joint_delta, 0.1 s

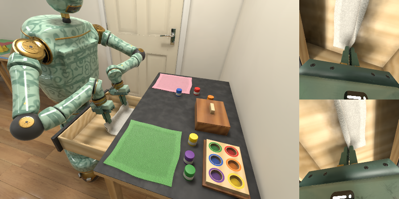R joints 56 46 -74 134 82 -117 29, 377 -168 753, 20 -1 -98, 98 1 20, 4. L joints 79 15 -98 117 87 -112 50, 383 13 749, 22 1 -98, -98 -1 -22, 4. Torso joints 228. Base. Camera 767 -662 1298, -25 79 -56, 95 31 1

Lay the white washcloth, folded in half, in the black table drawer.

R479502489512457503508496 L490496484512473494525496 B500500500
